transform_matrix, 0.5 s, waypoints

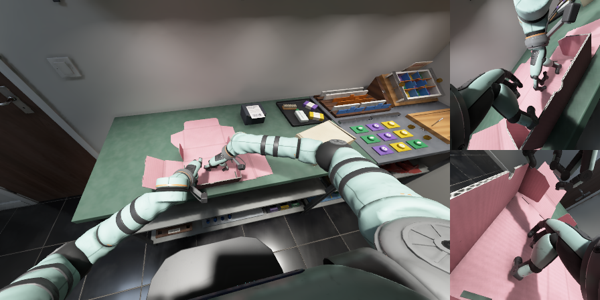R 461 -58 1, 0 0 -100, 17 99 0, 32, tips 13 9 91, 13 71 91, 5 36 62. L 406 19 87, 23 -9 -97, -91 34 -24, 30, tips 12 -11 90, 13 -69 91, 5 -36 62. Base. Head -11 47. Camera 97 -15 591, 63 -14 -77, -20 -98 1
right matrix: -0.986 0.166 0.002 0.461 0.166 0.986 -0.004 -0.058 -0.003 -0.004 -1.000 0.001; gripper: 0.032; thumb: 0.013 0.009 0.091; index: 0.013 0.071 0.091; middle: 0.005 0.036 0.062
left matrix: -0.354 -0.907 0.227 0.406 -0.935 0.344 -0.086 0.019 0.000 -0.242 -0.970 0.087; gripper: 0.030; thumb: 0.012 -0.011 0.090; index: 0.013 -0.069 0.091; middle: 0.005 -0.036 0.062
base: 0.000 0.000 0.000
head: -0.199 0.821

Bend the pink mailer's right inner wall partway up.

right matrix: -0.987 0.163 -0.002 0.461 0.163 0.987 -0.001 -0.070 0.002 -0.001 -1.000 0.015; gripper: 0.034; thumb: 0.014 0.006 0.091; index: 0.013 0.071 0.093; middle: 0.005 0.037 0.062
left matrix: -0.511 -0.851 0.126 0.433 -0.860 0.507 -0.062 0.004 -0.011 -0.140 -0.990 0.103; gripper: 0.031; thumb: 0.012 -0.010 0.090; index: 0.013 -0.070 0.091
head: -0.199 0.820
